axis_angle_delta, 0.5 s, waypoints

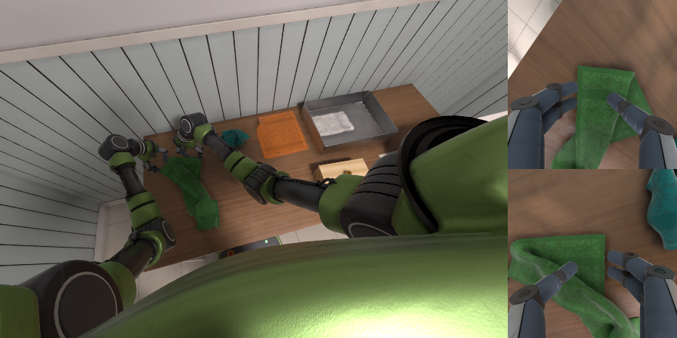R 596 126 74, 0 0 -100, -25 -97 0, 38, tips 0 -28 145, 12 27 147, -12 27 147. L 598 280 73, 0 0 -100, 59 -81 0, 38, tips 0 28 146, 12 -27 147, -12 -27 147. Base. Camera 94 -17 835, 41 -13 -90, -31 -95 0

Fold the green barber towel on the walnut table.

right position: 0.5 0.5 -5.6; rotation: -0.07 -0.11 -0.99 0.4; gripper: 3.9; thumb: 0.0 0.0 0.0; index: 0.0 0.0 0.0; middle: 0.0 0.0 0.0
left position: 0.8 -0.1 -5.6; rotation: -0.06 -0.87 -0.48 0.2; gripper: 3.7; thumb: 0.0 0.0 0.0; index: 0.0 0.0 0.0; middle: 0.0 0.0 0.0
